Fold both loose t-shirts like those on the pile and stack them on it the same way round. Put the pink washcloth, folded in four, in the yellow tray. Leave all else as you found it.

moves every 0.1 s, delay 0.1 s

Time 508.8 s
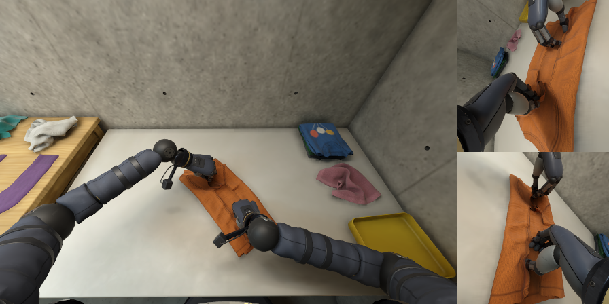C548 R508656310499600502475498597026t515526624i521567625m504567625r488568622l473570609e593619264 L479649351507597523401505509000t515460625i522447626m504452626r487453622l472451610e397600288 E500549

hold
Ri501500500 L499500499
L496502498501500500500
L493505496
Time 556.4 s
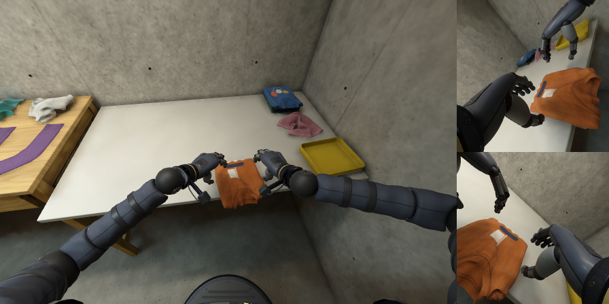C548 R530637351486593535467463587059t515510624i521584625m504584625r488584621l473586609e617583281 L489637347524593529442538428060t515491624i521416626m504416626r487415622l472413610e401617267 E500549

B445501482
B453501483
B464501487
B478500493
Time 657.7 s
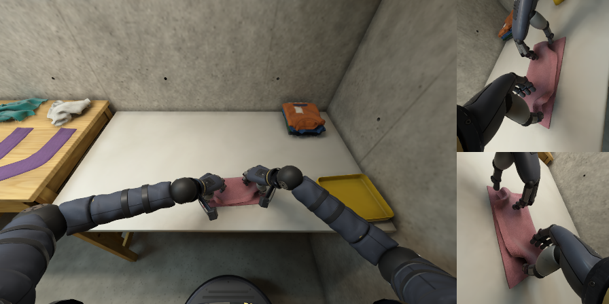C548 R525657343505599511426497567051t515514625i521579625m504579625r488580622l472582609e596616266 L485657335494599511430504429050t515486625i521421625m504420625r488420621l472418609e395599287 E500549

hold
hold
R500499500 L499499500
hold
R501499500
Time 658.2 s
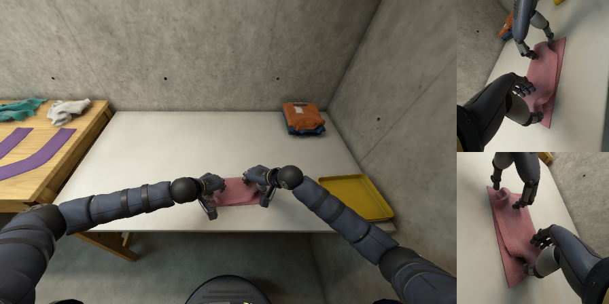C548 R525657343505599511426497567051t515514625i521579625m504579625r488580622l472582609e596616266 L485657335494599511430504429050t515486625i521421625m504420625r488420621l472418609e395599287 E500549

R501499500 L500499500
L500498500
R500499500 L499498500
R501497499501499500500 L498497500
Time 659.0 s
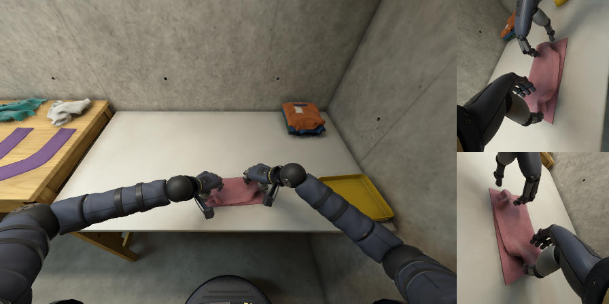C548 R526653343505599512421496561051t515514625i521579625m504579625r488580622l472582609e599613268 L481652335494599511430504429050t515486625i521421625m504420625r488420621l472418609e391596286 E500549

R503481500499489500500 L480478497
R503479500500488500500 L479476496
R503479500500488500500 L478475496
R502483499500490500500 L483480497
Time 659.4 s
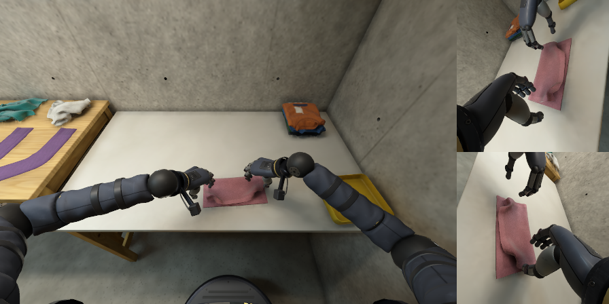C548 R527644343503599513412497547051t515514625i521579625m504579625r488580622l472582609e603608272 L472642333494599511430504429050t515486625i521421625m504420625r488420621l472418609e383588283 E500549

L492490499
L498498499
hold
hold
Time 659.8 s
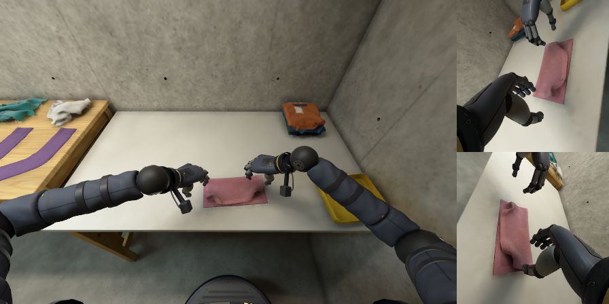C548 R527642343502599513410496543051t515514625i521579625m504579625r488580622l472582609e604606273 L470640333494599511430504429050t515486625i521421625m504420625r488420621l472418609e381586281 E500549

R501503498500506503500t500504500i500498500m500499500r500497500l500497500 L509507501498499499500
R502506496500511506500t501516498i500492499m500496499 L517513502497497498500
R503509496500512507500t501506499i500497500m500498500 L520515501497497498500
R502509496501510506500t501516497i500491499m500494499 L517514501497497498500e514510509
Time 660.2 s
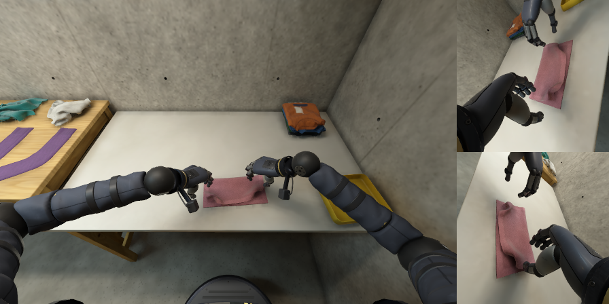C548 R528644342497599513416490554036t516524624i521574625m504577625r488577622l472579609e605609268 L476644333496600507432503427050t515486625i521421625m504420625r488420621l472418609e385591284 E500549

R501509496501508504500t499493500i500503500m500499500 L513514501
R500508498500507503500t499492501 L509514502499499499500
R500509499500506502500m500502501 L505515501
R500510500500504500500t500496501 L503515501
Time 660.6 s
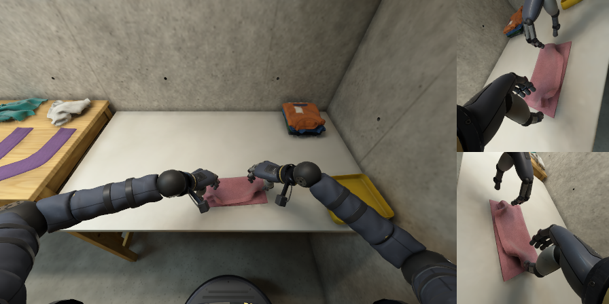C548 R528648341493599514423486563043t515518624i521576625m504576625r488577622l472579609e604611263 L480650334497600505434502425050t515486625i521421625m504420625r488420621l472418609e390594286 E500549

R500510500500503500500 L502514501
R500509500500502500500 L501513501
R500509500500502500500 L501512501
R499510499 L502511502
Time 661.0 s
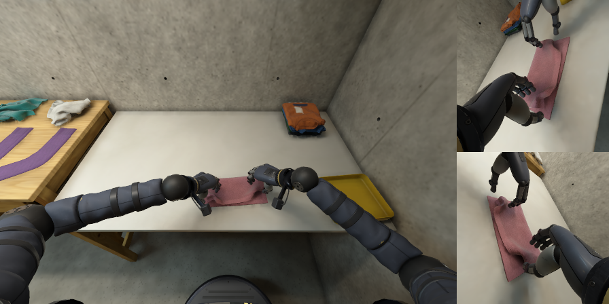C548 R528652341494599514426486565044t515517625i521576625m504576626r488577622l472579609e603613261 L481656334497600505434502425050t515486625i521421625m504420625r488420621l472418609e391597285 E500549

R500510499 L503509504
R500509500 L504507505
R500508500 L506506508
R500508500 L509505510
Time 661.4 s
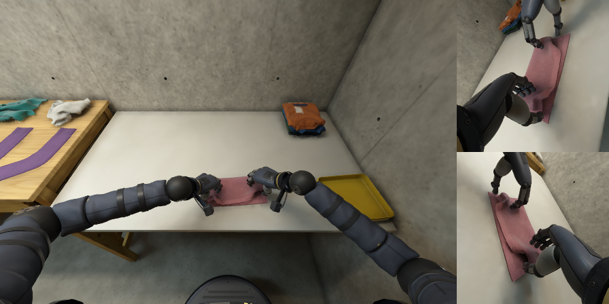C548 R528656341494599514426486566044t515517625i521576625m504576626r488577622l472579609e602614260 L483660337497600505434502425050t515486625i521421625m504420625r488420621l472418609e394599286 E500549

R500508500 L510503512
R500508500 L510502512
R500505500 L506501508
hold
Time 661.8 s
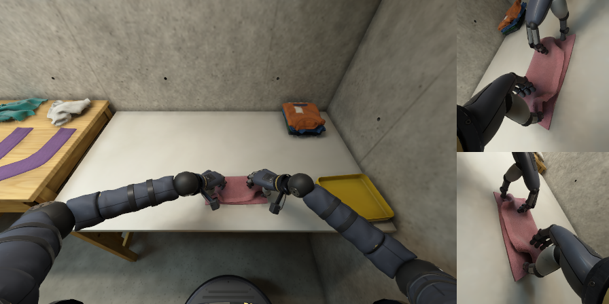C548 R528659341494599514426486566044t515517625i521576625m504576626r488577622l472579609e601615260 L487661341497600505434502425050t515486625i521421625m504420625r488420621l472418609e398600289 E500549

L500500500
hold
Rt500505500i500497501m500495500r500495500l500496500 Lt500504500i499496501m500497501r500497500l500497500
Rt500513500i500489501m500487500r500488500l500489500 L499501499t500512499i499485500m500488500r500488500l501490499
Rt500513500i500488500m500487500r500488500l500489500 L498501498t500515499i499479499m500485500r500485500l500487498
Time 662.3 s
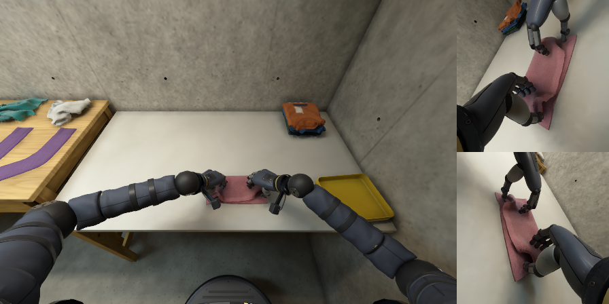C548 R528659341494599514426486566035t515522625i521573626m504571626r488572622l472575609e601615260 L487661341497600505434502425059t515490625i521416626m503417626r488416621l472413609e398600289 E500549

Rt500508500i500490500m500492500l500492500 L498500497t500512500i500481498m501487500
Rt501511497i500493498m500497499r500493500l500492500 L498500497i500487498m501492500l500496498
Rt503524491i499486496m500493497r500493500l500493500 L498500498i500495499m501495499l500498499
Rt504535483i499481492m501489495l501494500 L498500498i500505501
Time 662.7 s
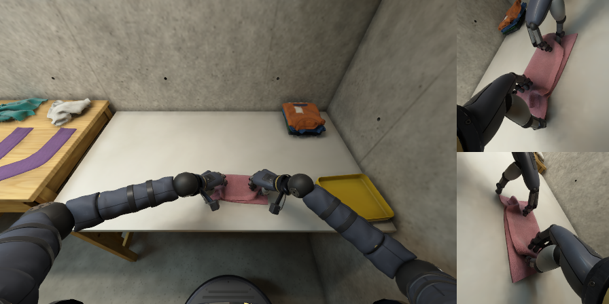C548 R528659341494599514426486566007t516539622i521560624m504562625r488561622l472563609e602615260 L486661340497600505434502425087t515502625i520396624m504403625r488405621l473407608e397600288 E500549

Rt503527486 L498500498i500508502m500499500
Rt503523489i500485495m500494498r500498500l500498500 L498500498m500502501
Rt502520490i500486495 L498500498
Rt502518492i500487496r500498500l500498500 L498500497i501503500m500503500
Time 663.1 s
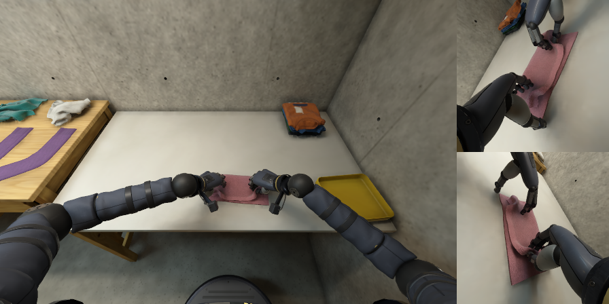C548 R528659341494599514426486566002t516542621i521560625m504559624r488557622l472560609e602615260 L485661339497600505434502425084t515502625i520403626m504403625r488405621l473406607e396600288 E500549

Rt501513495i499489497m500495499r500498500l500497500 L498500497
Rt500507498i499492498m501497500r500498500 L498500498
Rt500504499i499494498r500498500
Rt500502500i500495499r500498500l500498500
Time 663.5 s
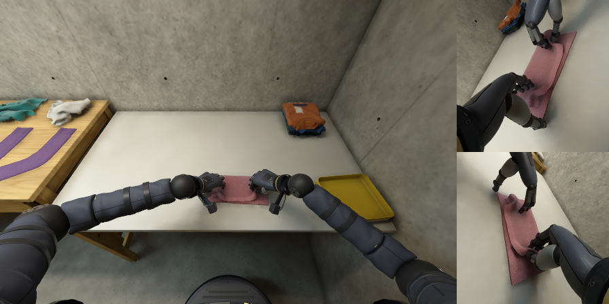C548 R528659341494599514426486566003t516540622i521560625m504558625r488554622l472556609e602615260 L484661338497600505434502425082t515502625i521405625m504404625r488405621l473406607e396599287 E500549

Rt499500500i500496499m500498499
Rt499499501i500497500m500499500
Rt499499501
Rt499499500i500498499
Ri500498499r500499500l500499500 Li499500500
R500499500500500499500
R499496501498500497500t500500501i500499500
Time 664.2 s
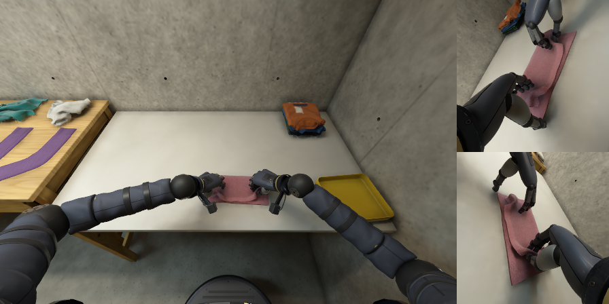C548 R528659341495599514426487566006t515537623i521558625m504558625r488553622l472554609e601615260 L484661338497600505434502425082t515502625i521405625m504405625r488405621l473406607e396599287 E500549

R498493502495500494500
R497491503494500493500
R497491502494500493500r500499500
R498491502494500493500
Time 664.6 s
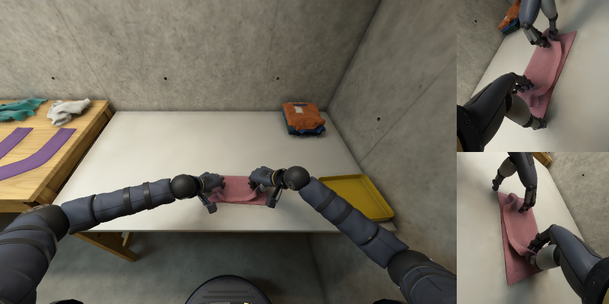C548 R527656342504600506425499566006t515536625i521558625m504557625r488553622l472554609e599614266 L484661338497600505434502425082t515502625i521405625m504405625r488405621l473406607e396599287 E500549

R498490502494500493500m500499500l500499500
R498491502494500493500
R498491502494500493500
R498491502493500493500 Li501500500
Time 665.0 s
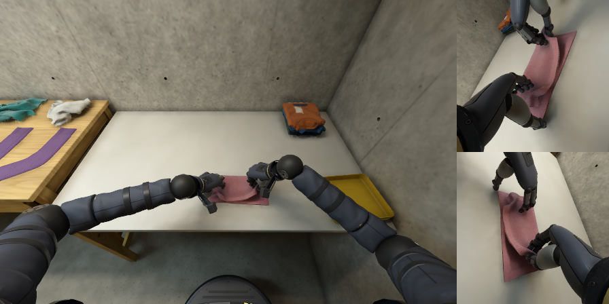C548 R527652342514599497426512566006t515536625i521558625m504557625r488552622l472553609e595612274 L484661338497600505434502425082t515502625i521405625m504405625r488405621l473406607e396599287 E500549

R498492502494500493500
hold
hold
hold
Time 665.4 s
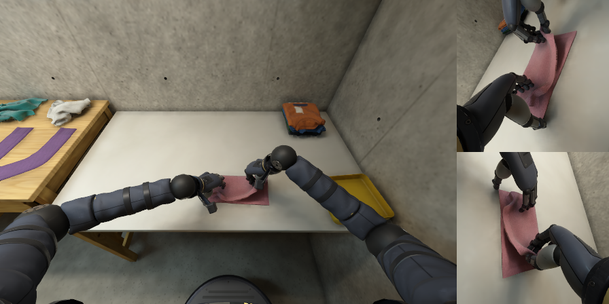C548 R527650342520598492427521565006t515536625i521558625m504557625r488552622l472553609e593611278 L484661338497600505434502425082t515502625i522405625m505405625r488405621l472406607e396599287 E500549

R500499500 Lm499500500
R500499500 Li499501500m499501500r500501500l500501500
R501500500498500497500 L500499500t500492500i499510500m500510500r500510500l500510502
R503503498494500494500 L501498501500501500500t500489500i500513500m500512500r500513500l500512502
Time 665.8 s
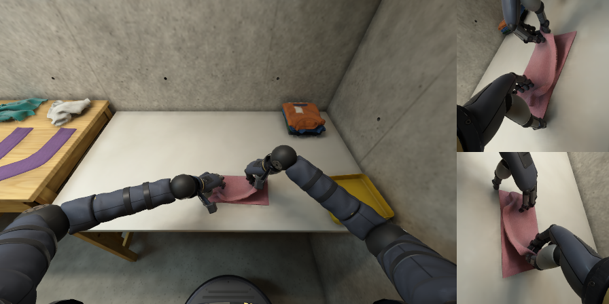C548 R527650342522597491427522565006t515536625i521558625m504557625r488552622l472553609e592611279 L484661338497600505434502425079t515500625i521407625m504407625r488407621l473411609e396599287 E500549

R503504498492500492500 L502497503t500490500i500512500m500512500r500512500l499503500
R502504498493500491500 L502497503501502500500t500490500i500505500m500505500r500505500
R502504498494500492500 L502497503t500497500i500504500m500505500r500503500l500500499
R502504498494500493500i500499500 L503498502501502500500t500497500r500502500
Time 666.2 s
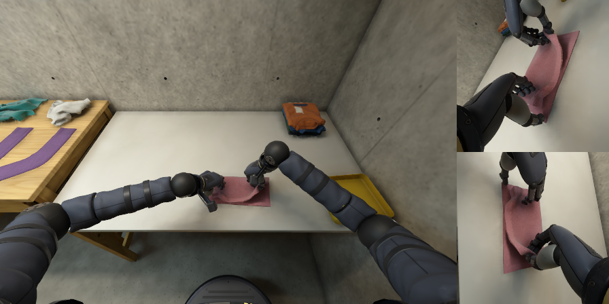C548 R529652341533592480431538562006t515536625i521558625m504557625r488552622l472553609e588610284 L485659339497600506432503427055t515488625i521419625m504418625r488418621l472415609e396599288 E500549

R502505498494500494500 L504498502501502500500t500501500i500501500m500501500r500504500l500505500
R502504499496500495500 L503499502501502500500t501490499i500505500m500502500r500506500l500506500
R501505499497500496500r500499500 L503500502t500498500i500501500m500501500r499500500l499500500
R500505499497500497500i500499500 L503500502500502500500t501491499i500505500m500503500r500498500l500498500
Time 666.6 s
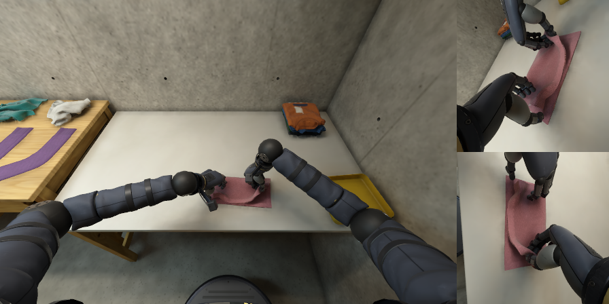C548 R529654340540588474434547559006t515536625i521557625m504557625r488552622l472553609e585609287 L486659340498600508430504429046t515483624i521423625m504421625r488423621l472421609e397599289 E500549

R500505499498500498500 L504500502500503501500t500503500i500498500m500499500
R501504500498500498500m500499500 L505500502m500499500
R501505500498500498500 L505499502501502500500
R500505499499500498500 L504499503501502500500
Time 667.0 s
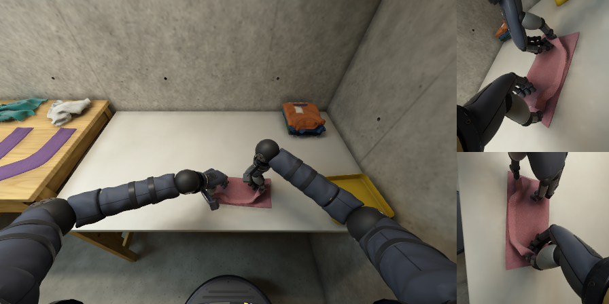C548 R530656340543586471436551557006t515536625i521557625m504556625r488551622l472553609e583609288 L488659341497600508427504431049t515485624i521421625m504421625r488420621l472418609e398598290 E500549

R500506499499500498500i500499500 L504500503501502500500
R500506500 L505500502500503500500
R500504500l500499500 L504500501
Rt500502500
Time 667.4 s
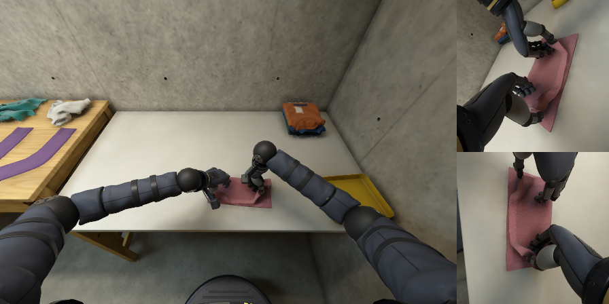C548 R530658340544585470437553556005t515536625i521557626m504556625r488551622l472553609e582609288 L490659342497600508425504434050t515486624i521421625m504421625r488420621l472418609e400598292 E500549

hold
Rt500502499m500499500r500499500
Rt500503499i500498500
L500499500e500496503
L500497500
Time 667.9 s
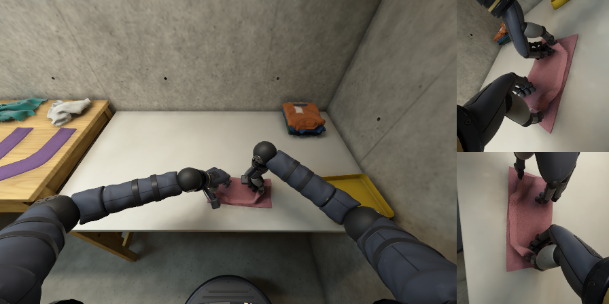C548 R530658340544585470437553557005t515536625i521556626m504556625r488550622l472552609e582609288 L490659342497600508425504434050t515486624i521421625m504421625r488420621l472418609e400597292 E500549

L500495500
Rm500499500l501499500 L499495499
L499495500
L499496500
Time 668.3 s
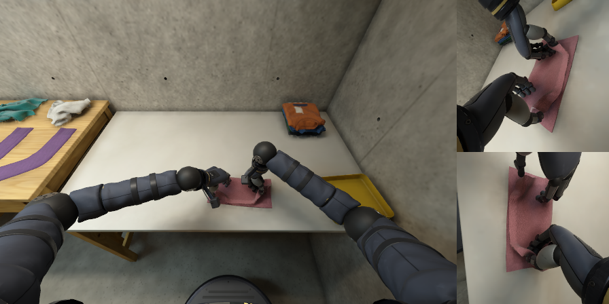C548 R530658340544585470437553557005t515536625i521556626m504555626r488550622l473552610e582609288 L490657342497600508425504434050t515486624i521421625m504421625r488420621l472418609e399596293 E500549

L498497500
Rr500499500 L497498499
L495498498
L494498497
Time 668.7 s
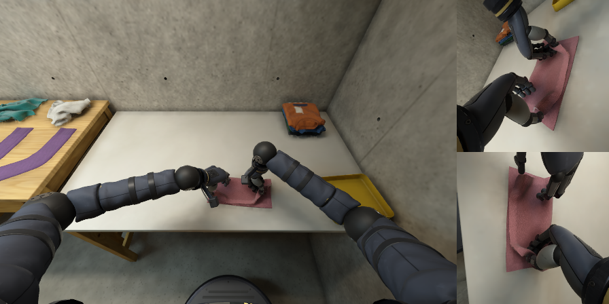C548 R530658340544585470437553557005t515536625i521556626m504555626r488549622l473551609e582609288 L489656342497600509425504434050t515486624i521421625m504421625r488420621l472418609e398596292 E500549

L492498496
L492498495
L491499495
L492499495
